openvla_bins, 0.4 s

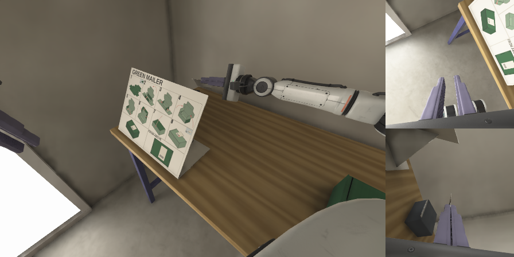R 51 -210 639, -72 -29 63, 14 -95 -27, 0. L -374 32 324, 7 60 80, 86 -44 26, 20. Base. Camera 461, 0 -78 -63

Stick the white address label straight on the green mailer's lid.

128 128 128 128 128 128 0 128 128 128 128 128 128 41 128 128 128
